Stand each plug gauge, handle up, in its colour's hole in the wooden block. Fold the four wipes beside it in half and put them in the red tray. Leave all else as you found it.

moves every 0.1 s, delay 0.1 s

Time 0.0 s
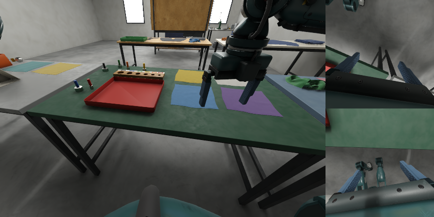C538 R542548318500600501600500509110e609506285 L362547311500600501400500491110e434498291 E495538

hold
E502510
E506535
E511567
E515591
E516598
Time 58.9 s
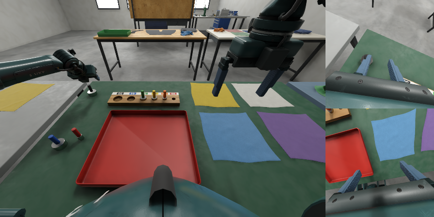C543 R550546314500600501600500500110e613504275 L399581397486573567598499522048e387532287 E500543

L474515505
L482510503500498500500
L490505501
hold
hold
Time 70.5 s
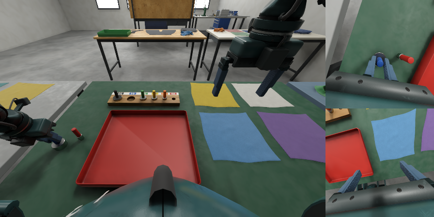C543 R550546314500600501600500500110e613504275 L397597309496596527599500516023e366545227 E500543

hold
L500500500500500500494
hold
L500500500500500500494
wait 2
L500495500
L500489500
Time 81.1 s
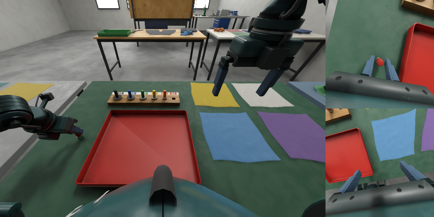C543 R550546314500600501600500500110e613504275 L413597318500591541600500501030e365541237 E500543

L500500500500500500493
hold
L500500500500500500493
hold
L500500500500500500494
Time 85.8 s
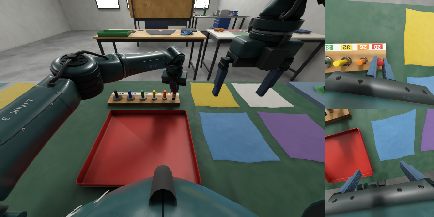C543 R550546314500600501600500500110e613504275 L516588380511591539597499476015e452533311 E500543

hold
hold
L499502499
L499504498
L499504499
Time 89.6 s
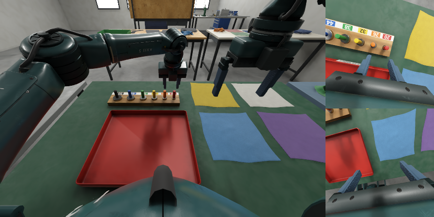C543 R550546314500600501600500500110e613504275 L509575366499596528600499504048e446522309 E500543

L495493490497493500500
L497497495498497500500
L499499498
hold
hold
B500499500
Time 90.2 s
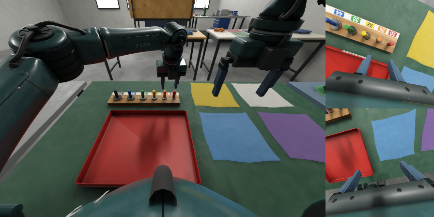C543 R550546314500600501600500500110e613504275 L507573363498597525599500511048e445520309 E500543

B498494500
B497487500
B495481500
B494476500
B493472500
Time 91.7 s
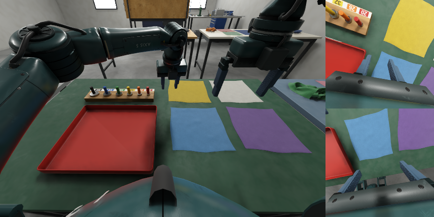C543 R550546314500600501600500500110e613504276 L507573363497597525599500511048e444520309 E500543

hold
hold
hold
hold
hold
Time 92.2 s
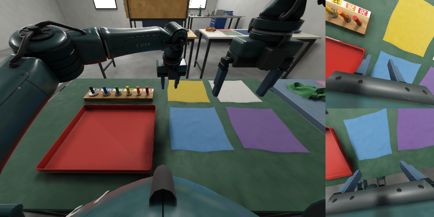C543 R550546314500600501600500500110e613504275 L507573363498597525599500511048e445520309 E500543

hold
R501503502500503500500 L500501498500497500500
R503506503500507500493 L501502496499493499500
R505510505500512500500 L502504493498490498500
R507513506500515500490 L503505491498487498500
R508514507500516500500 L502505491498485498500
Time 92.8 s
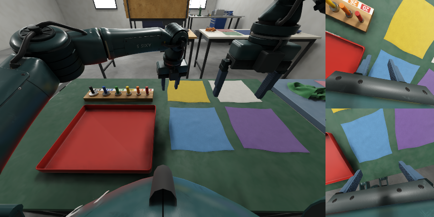C543 R551549316500600501599500490103e614505275 L508574361497597523598498520048e445520309 E500543

R507513507500516500495 L502505491498485498500
R507513507500516500500 L502505490498486498500
R507513507500516500495e502502499 L503505490498486498500
R507514507500516500500e502501498 L503505491498485498500
R506513507500516500495 L502505491498485498500
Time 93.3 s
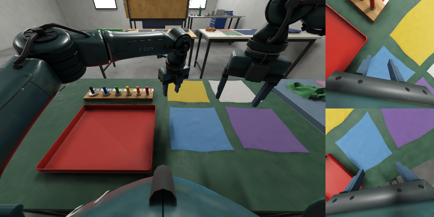C543 R555557320500600500591500459089e616508275 L509576356495598519588496547048e446521309 E500543

R506513507500516500500 L502505490498486498500
R507513507500516500495 L503505490498486498500
R507513507500516500500 L503505491498485498500
R507514507500516500495 L503505491498485498500
R507514507500516500500 L502505491498486498500
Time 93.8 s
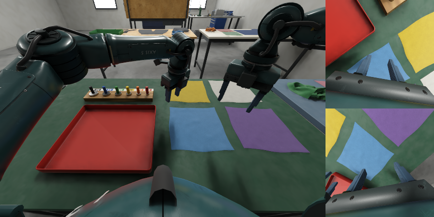C543 R559564324500600500574500433079e617510275 L511579351494599513571495570048e447522309 E500543

R507513507500515500496 L503505490498486498500
R507513507500515499500 L503504491498485498500
R507513507500516500495 L503504491498486498500
R506513507500516500500e500500500 L503505490498486498500
R507514506500516500495 L503505490498485498500
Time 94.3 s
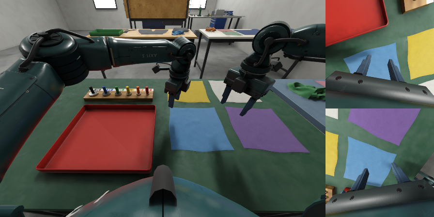C543 R563572328500600500551500414065e618513276 L512582346495600508549495587048e447523310 E500543

R507513507500516500500 L502505491498485498500
R507513507500516500495 L503505491498486498500
R506513507500516500500 L503505491498486498500
R507514507500516500495 L503505491498486498500
R506515507500516500500 L503505491498486498500
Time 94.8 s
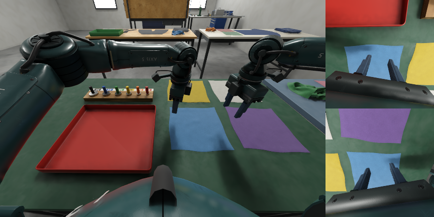C543 R567579331500600500521500402055e618515277 L514585340497600504522497597048e446523310 E500543

R504517507500514500500 L503507492498486498500
R497524507500509499500 L502515493498489499500
R491530507 L501522495499493499500
R490527506500501500500e492505513 L501523498
R492520504e493503510 L501519500
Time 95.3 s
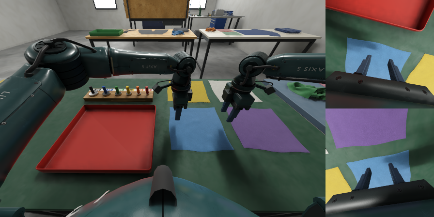C543 R566593336500600499501499400050e615519283 L515593336500600500499500600048e445528311 E500543

R496511502e497503505 L500511500
Re499500501
hold
hold
R500500500
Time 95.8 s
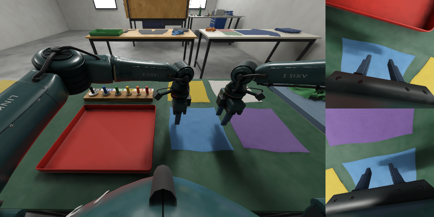C543 R564597337500600500501500400050e614519284 L515597336500600500500500600048e445529311 E500543

hold
R500502500 L500502500
R499507500 L500507500
R499512501 L500512499
R499516501e501514504 L500516499
R499517501e503517503 L500517499
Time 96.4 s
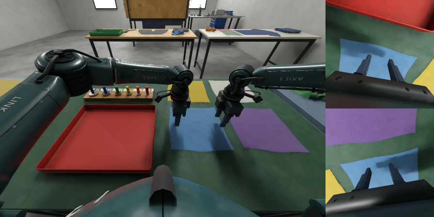C543 R564601337500600499501499400050e613520285 L515600336500600500500500600048e445531311 E500543

R500515501e500509503 L499515500
R500510501e499503502 L499511500
R499506500 L500507500
R500504500 L500504500
R500503500 L500503500
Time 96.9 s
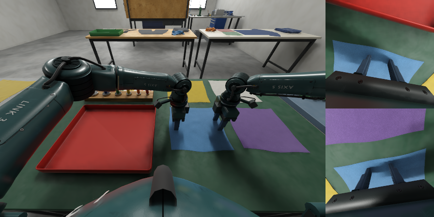C543 R564607337500600499501499400050e613525287 L515607336500600500500500600048e446534311 E500543

R500502500 L500502500
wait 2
R500501500
R500501500500500500493 L500501500500500500493
R500501500
L500501500500500500490
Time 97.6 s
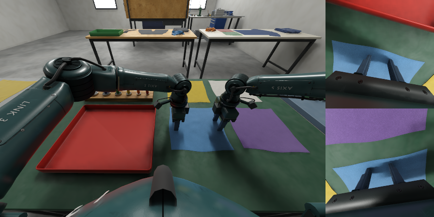C543 R564608337500600500501500400043e613526287 L515607336500600500500500600041e446535312 E500543

hold
L500501500500500500510
hold
hold
hold
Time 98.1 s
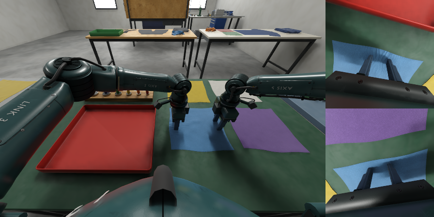C543 R564608337500600500501500400043e613526287 L515607336500600500499500600043e446535312 E500543

R500501500500500500493 L500501500500500500493
hold
hold
hold
R500501499500500500493 L500501500500500500493
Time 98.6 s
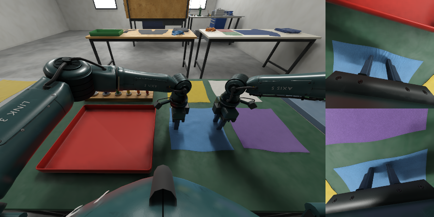C543 R564608337500600500501500400036e613526287 L515607336500600500500500600036e446535312 E500543

hold
R500501500
hold
R500501500499500500493 L500501500500500500493
hold
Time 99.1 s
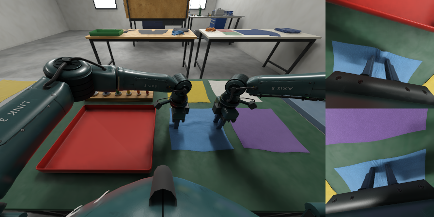C543 R564608337500600500501500400022e613526287 L515607336500600500500500600023e446535312 E500543

hold
hold
R500501500500500500493 L500501501499500500493
hold
hold
hold
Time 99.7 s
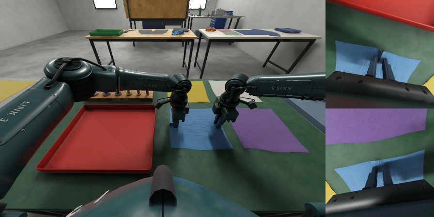C543 R564608337501600500501500400016e613526287 L515607336500600500500500600016e446535312 E500543

R500501501500500501494 L499501500500500500493
hold
R500501500500500500500
hold
hold
R500501500500500500497 L499501500500500501497
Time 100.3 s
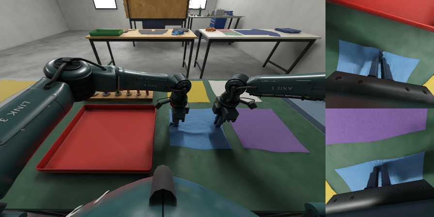C543 R564608337500600500501500400009e613526287 L515607336500600500500500600009e446535312 E500543

hold
R501501500500500500497 L499501500500500500497
hold
hold
hold
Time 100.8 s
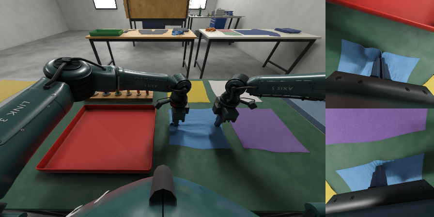C543 R564608337500600500501500400000e613526287 L515607336501600500500500600002e446535312 E500543

L499501500500500501497
hold
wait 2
R500497501
R500493500500500500540
R500492501500500500540
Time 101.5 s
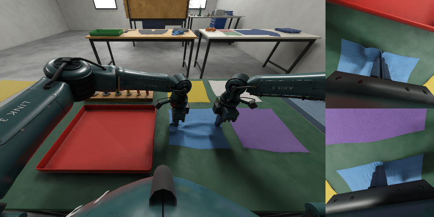C543 R564606337500600500501500400000e614525287 L515607336500600500500500600002e446535311 E500543

R500495500500500500540
R499499500500500500540
R498501500500500500539
hold
hold
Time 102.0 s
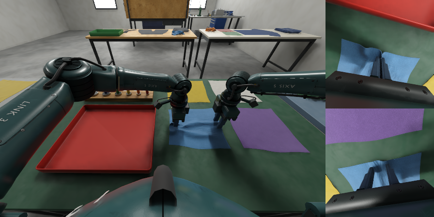C543 R563605337500600500501500400038e613525287 L515607336500600500500500600002e446535311 E500543

hold
R500501500
R500504500
R500506500
R500507500
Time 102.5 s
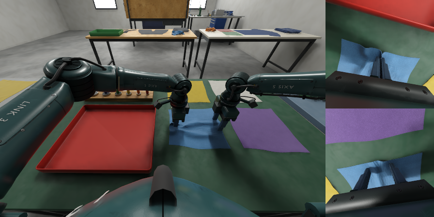C543 R563606337500600500501500400055e613525287 L515607336500600500500500600002e446535311 E500543

R500506500
hold
R500503500 L500501501
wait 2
R500503500499500500493
hold
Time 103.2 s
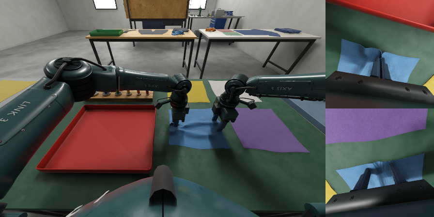C543 R563608337500600500501500400055e613526287 L515607336500600500500500600002e446535312 E500543

hold
hold
R500503499500500500493
hold
hold
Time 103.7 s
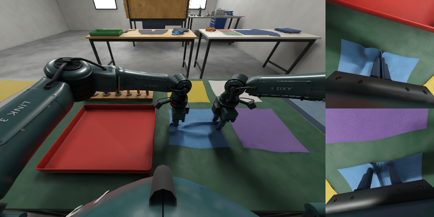C543 R563608338500600501501501400041e613526287 L515607336500600500500500600002e446535312 E500543

hold
R500503499499500500493
hold
hold
hold
R500503499499500500493
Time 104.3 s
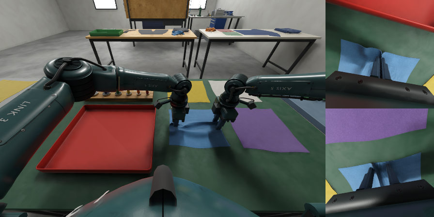C543 R563608337500600500500500400035e613526287 L515607336500600500500500600002e446535312 E500543

hold
hold
hold
R501503499500500500493
hold
R500503499
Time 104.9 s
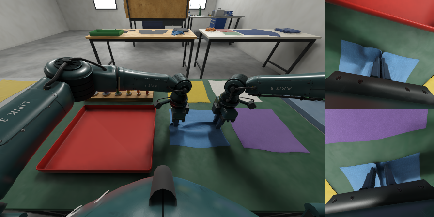C543 R563608338500600501500501400022e613526287 L515607336500600500500500600002e446535312 E500543

hold
hold
R500503499499500500493
hold
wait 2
R500503499499500501494
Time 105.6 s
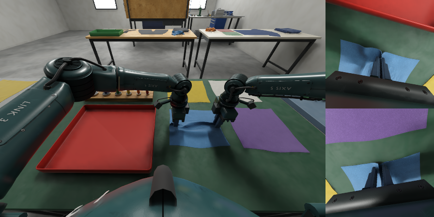C543 R563608338501600500500500400016e613526288 L515607336500600500500500600002e446535312 E500543

hold
R501503499500500500497
hold
R500503499499499500503
R500503499499499500497
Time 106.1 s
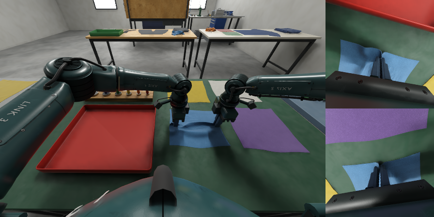C543 R563608338500600501500501400006e613526287 L515607336500600500500500600002e446535312 E500543

R500503499499500500497
hold
R500503499500500500497
hold
hold
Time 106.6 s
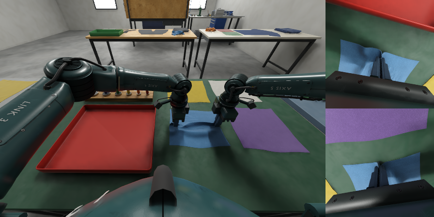C543 R563608338500600500501500400003e613526287 L515607336500600500500500600002e446535312 E500543

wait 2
R500500499 L500499500
R500497499 L500495500
R501492499 L500491500
R501488499 L500488500
R500487500 L500487500
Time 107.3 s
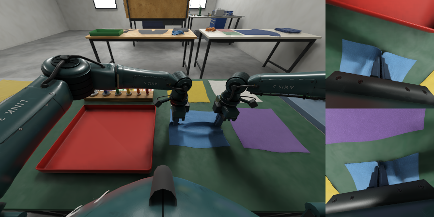C543 R564605337500600500501500400002e614526287 L515605336500600500499500600002e446534311 E500543

R500486501 L499486500
R500481500 L499482500
R501476500 L500476500
R501474500e500489496 L500474500
R500474500e499487496 L500474500
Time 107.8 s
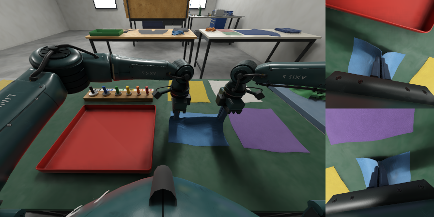C543 R564593337500600500500500400002e615521284 L515593336500600500500500600002e445527311 E500543

R500474500 L500474500
R501474500 L500474500
R500473501 L500474500
R500473500 L500474500
R500474500 L500474500
